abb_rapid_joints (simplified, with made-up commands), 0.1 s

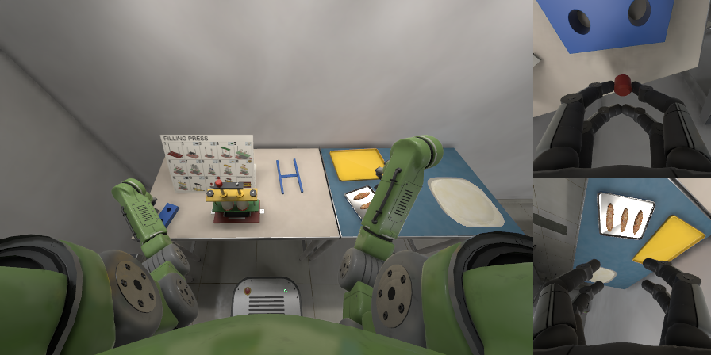R joints 27 -29 80 77 29 -128 -18, 443 -455 1140, 25 -44 -86, 87 50 0, 59, tips 19 -38 146, 18 37 146, -18 38 146, -18 -37 146. L joints 40 0 32 66 144 89 87, 460 566 905, 20 37 -91, -88 47 0, 18, tips 18 18 147, 18 -17 146, -18 -6 142, -18 6 143. Torso joints 834. Base. Camera 104 1 1669, 56 0 -83, -1 -100 0
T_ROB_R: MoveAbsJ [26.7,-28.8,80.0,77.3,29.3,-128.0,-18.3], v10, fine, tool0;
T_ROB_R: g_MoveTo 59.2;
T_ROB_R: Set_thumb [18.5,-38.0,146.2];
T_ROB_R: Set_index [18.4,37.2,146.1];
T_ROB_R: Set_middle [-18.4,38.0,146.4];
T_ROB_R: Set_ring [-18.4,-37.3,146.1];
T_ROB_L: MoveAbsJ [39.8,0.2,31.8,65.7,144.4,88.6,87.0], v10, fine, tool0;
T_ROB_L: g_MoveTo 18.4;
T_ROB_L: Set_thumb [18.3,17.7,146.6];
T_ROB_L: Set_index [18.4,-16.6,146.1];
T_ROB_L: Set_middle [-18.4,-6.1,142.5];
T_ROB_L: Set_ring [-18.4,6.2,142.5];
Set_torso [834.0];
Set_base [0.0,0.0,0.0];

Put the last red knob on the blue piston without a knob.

T_ROB_R: g_MoveTo 59.5;
T_ROB_R: Set_thumb [18.5,-37.6,146.2];
T_ROB_R: Set_index [18.4,37.6,146.1];
T_ROB_R: Set_middle [-18.4,37.4,146.4];
T_ROB_R: Set_ring [-18.4,-37.6,146.2];
T_ROB_L: MoveAbsJ [35.0,-5.6,37.4,72.0,142.9,95.8,80.1], v400, fine, tool0;
T_ROB_L: g_MoveTo 3.8;
T_ROB_L: Set_thumb [18.3,6.3,142.4];
T_ROB_L: Set_index [18.4,-0.2,140.1];
T_ROB_L: Set_middle [-18.4,-0.5,140.1];
T_ROB_L: Set_ring [-18.4,0.5,140.1];
Set_base [-0.1,0.0,0.0];
